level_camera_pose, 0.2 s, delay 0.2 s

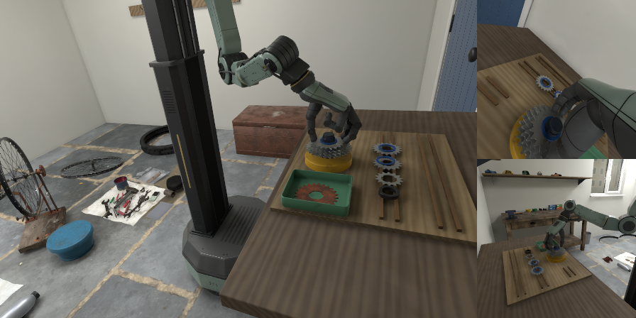R 214 355 726, 0 100 0, 97 0 -24, 65, tips 20 13 149, 31 95 150, 8 99 150, -14 51 68. Base. Camera 1298, -6 48 88, 99 12 0
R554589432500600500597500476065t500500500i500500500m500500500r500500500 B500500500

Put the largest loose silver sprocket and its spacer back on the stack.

R554589432500600500597500476050t500503500i500502500m500499500r500499507
